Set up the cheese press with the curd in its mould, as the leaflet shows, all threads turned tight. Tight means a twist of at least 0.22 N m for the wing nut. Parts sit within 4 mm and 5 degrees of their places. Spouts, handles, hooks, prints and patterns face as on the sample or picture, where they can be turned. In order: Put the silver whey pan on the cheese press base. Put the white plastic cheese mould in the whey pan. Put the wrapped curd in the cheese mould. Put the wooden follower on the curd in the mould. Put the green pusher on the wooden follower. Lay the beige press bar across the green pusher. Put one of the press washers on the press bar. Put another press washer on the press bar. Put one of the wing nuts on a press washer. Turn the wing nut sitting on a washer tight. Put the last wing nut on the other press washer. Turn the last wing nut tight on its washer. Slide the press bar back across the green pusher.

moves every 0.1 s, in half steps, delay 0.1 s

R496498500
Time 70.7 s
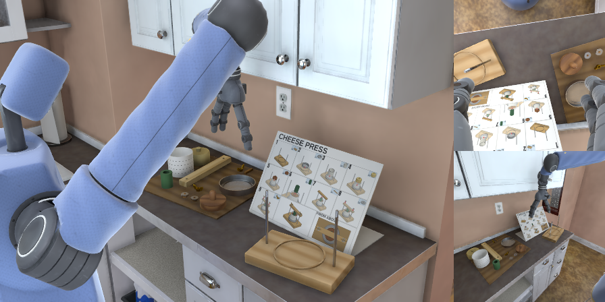C523 R505641621500600500452500588152t500408677i515590678m485590678e508540510

B500503501
B499513502
B498525504
B496536506
B495546508
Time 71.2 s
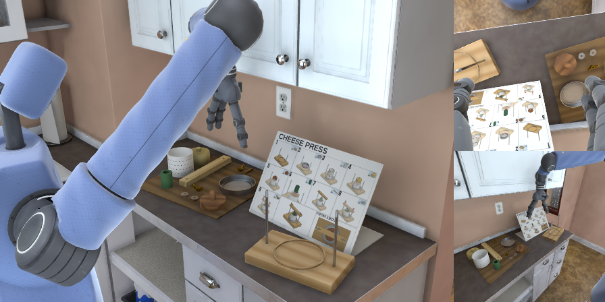C523 R498641631499600500451499587152t500408677i515590678m485590678e501540521

B495554509
B494559509
B494561510
B494562511
B494560510
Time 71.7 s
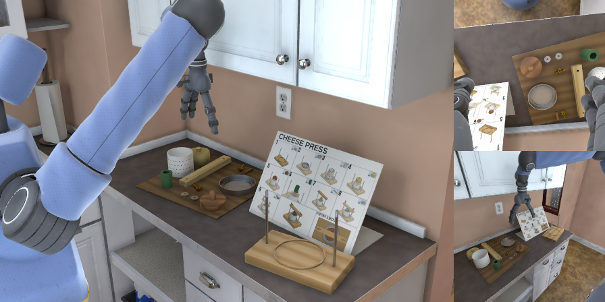C523 R474641662500600500448500585152t500408677i515590678m485590678e482540551

R496498502 B495555509
B496548508
B496538507
B497528505
B499516503
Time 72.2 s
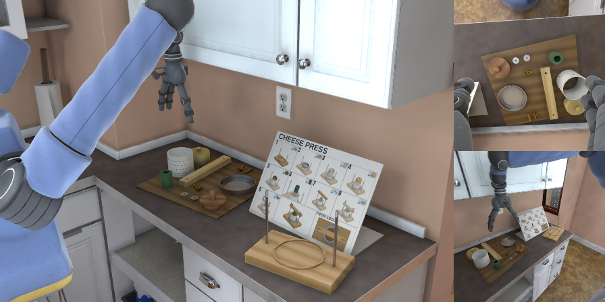C523 R455641686500600500445500584152t500408677i515590678m485590678e467540574

hold
hold
hold
hold
hold
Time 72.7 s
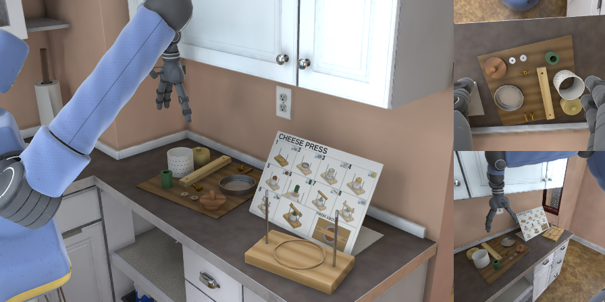C523 R455641686500600500445500584152t500408677i515590678m485590678e467540575

hold
hold
hold
hold
R496502500
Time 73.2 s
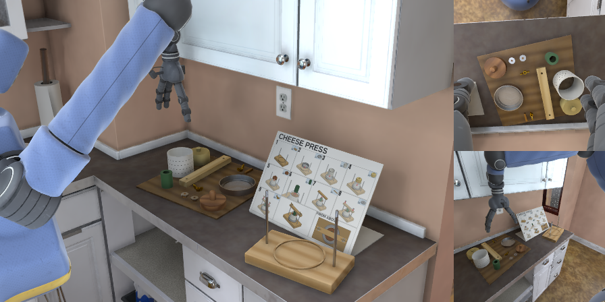C523 R455641686500600500445500584152t500408677i515590678m485590678e467540575

R494512502e500518506
R496522502e500530504
R498532502e500538504
R498538500e502542504
R496548500e506548504
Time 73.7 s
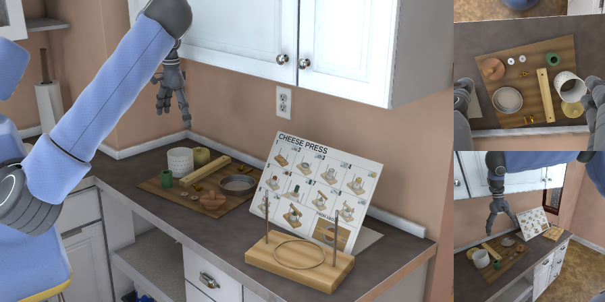C523 R455649686500600500445500584152t500408677i515590678m485590678e467547575

R496548500e508548504
R496542500e504546504
R496536502e502544504
R496534502e500542504
R496536500e502542504
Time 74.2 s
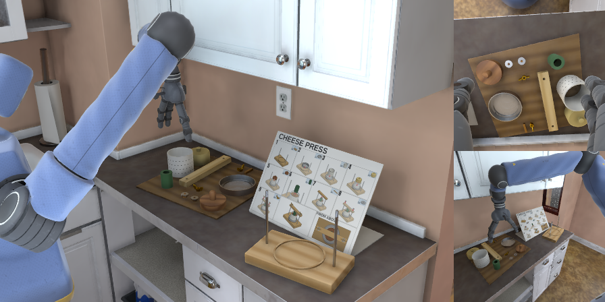C523 R455661686500600500445500584152t500408677i515590678m485590678e467559576

R496536500e502542504
R498538500e502544504
R498540500e502544504
R496538500e502544504
R496538502e502544504
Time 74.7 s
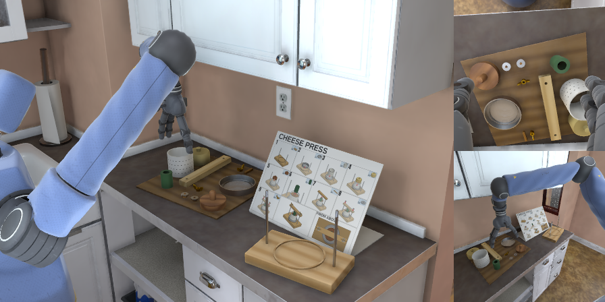C523 R455672686500600500445500584152t500408677i515590678m485590678e468570576

R496536502e500542504
R498536500e500542502
R498538500e502544502
R496538500e502544504
R496536500e502542504
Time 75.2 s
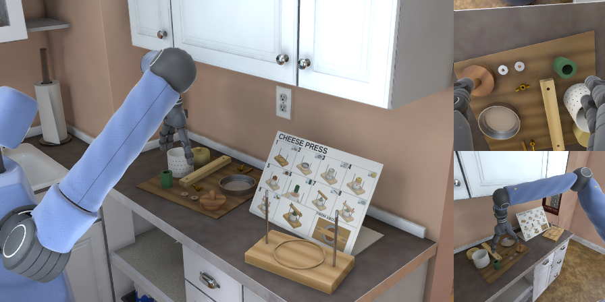C523 R455683686500600500445500584152t500408677i515590678m485590678e467581576

R496536500e500542504
R496538500e502544504
R498538502e502544504
R498532502e498540502
R496522500e494532500
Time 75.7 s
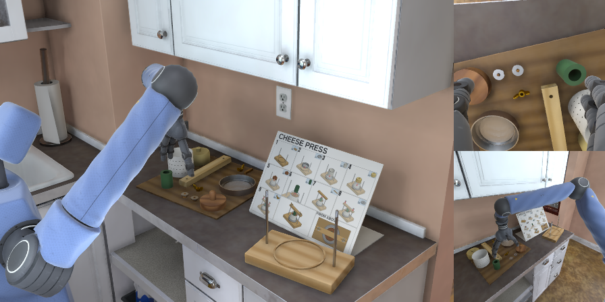C523 R455694686500600500445500584152t500408677i515590678m485590678e467592576

R496510500e498520502
hold
hold
hold
hold
hold
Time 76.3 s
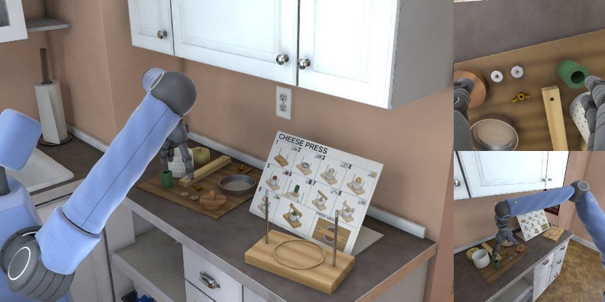C523 R455695686500600500445500584152t500408677i515590678m485590678e467594575

R512502502t500502500i500499500m500499500
R528506504t500507503i500495502m500495502
R548512508500498500500t500503501i500498501m500498501
R566518512500496500500t500507503i500494502m500494502
R578522514500494498500t500499500i500501500m500501500e510518516
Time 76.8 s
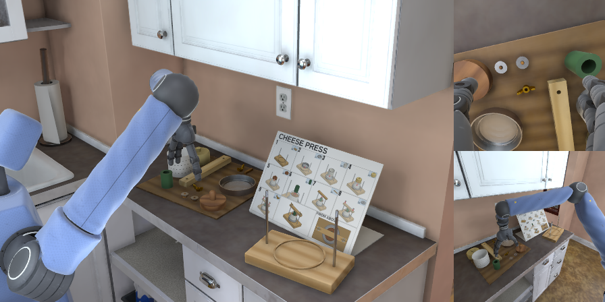C523 R465698688499600500444500583151t500413679i515587680m485587680e469597576

R588524516500494498500t500504501i500496501m500496501e508518518
R590522517500494498500t500510502i500493502m500493502e510522520
R590522515500492498500t500512503i500490503m500490503e510526524
R592522515500494498500i500493502m500493502e510528526
R590522515502496498500t500488496i500508497m500508497e510528528
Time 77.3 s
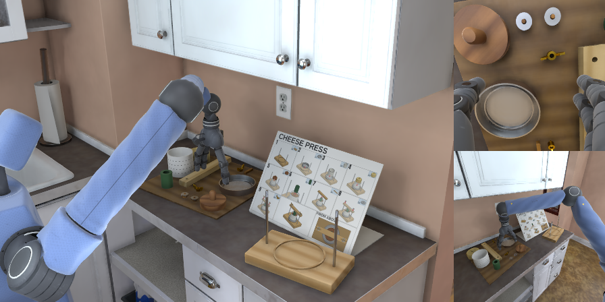C523 R491705692499600499439500579130t500425682i515578682m485578682e471603582

R582520514i500510496m500510496
R572518512500498496500
R554512510500498496500
R532506506
R514502502
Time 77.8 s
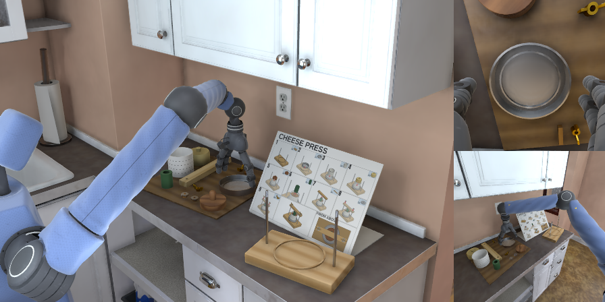C523 R509710695500600500437500578152t500411677i515588678m485588678e473608588

hold
hold
hold
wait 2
R496498500
R494496502
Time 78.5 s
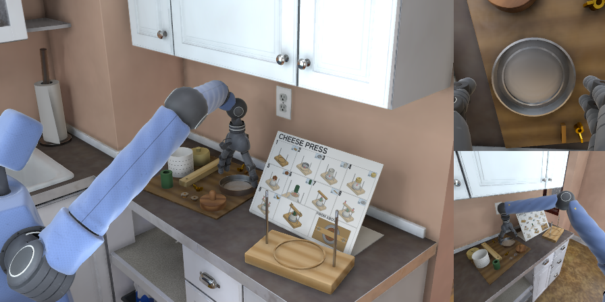C523 R510710695500600500437500578152t500410677i515588678m485588678e473608588

R494496502
hold
hold
R494504502
R490512506
R492520504
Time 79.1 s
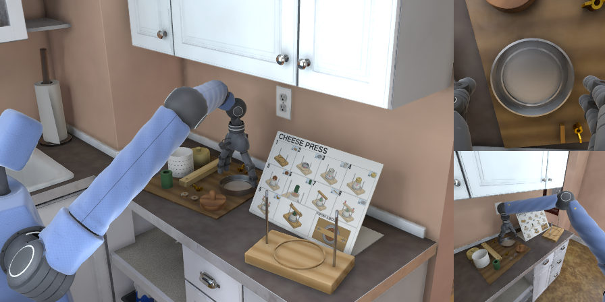C523 R509711696500600500437500578152t500410677i515588678m485588678e473609589

R496524502
R496526500
R496524500
R498514500
hold
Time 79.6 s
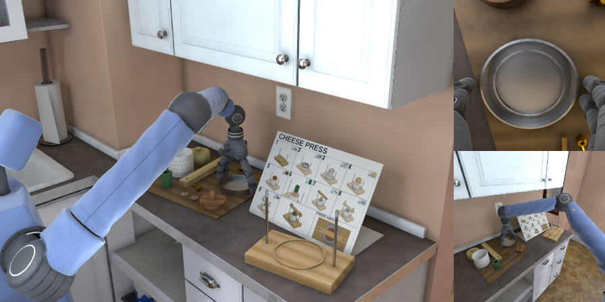C523 R508718696500600500437500578152t500410677i515588678m485588678e476612589

R496496500
hold
Rt500504500i500496500m500496500
Rt500511500i500488500m500488500
Rt500511500
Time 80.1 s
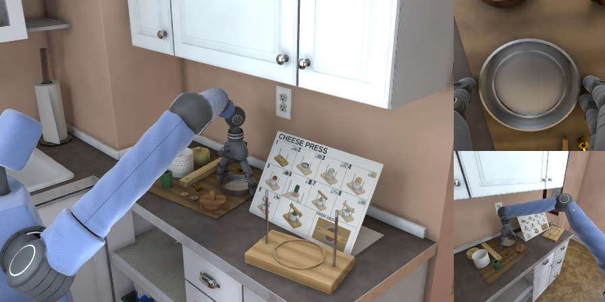C523 R508718696500600500437500578149t500413677i515585679m485585679e476612589

Rt500509499i500490499m500490499
Rt500502500i500501500m500501500
Rt500501502i500497501m500497501
Rt500508504i500492503m500493503
Rt500513504i500488503m500488503
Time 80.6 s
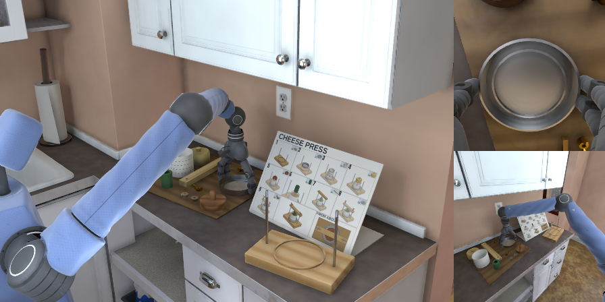C523 R508718696500600500437500578135t500420677i515577678m485577678e476612589

R498496500
R498488500t500515502i500488501m500488501
R496476500500498500500
R490472500502494500500i500488501m500488501
R482472500502488498500e488482494
